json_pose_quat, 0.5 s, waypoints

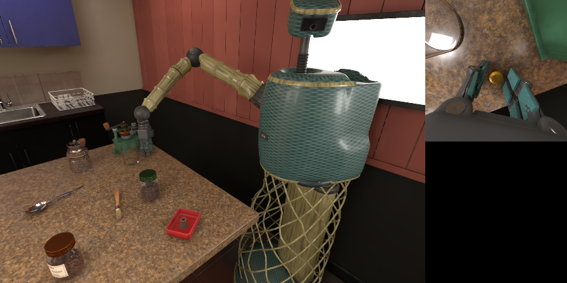R 716 -448 23, 0 0 -100, -36 -93 0, 43. Base. Camera 730 838 637, -29 -86 -41, -95 32 0
{"arm": {"position": [0.716, -0.448, 0.023], "rotation": [0.002, -0.983, 0.183, -0.001], "gripper": 0.043}, "base": [0.000, 0.000, 0.000]}

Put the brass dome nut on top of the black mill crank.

{"arm": {"rotation": [0.002, -0.983, 0.183, -0.002], "gripper": 0.006}}
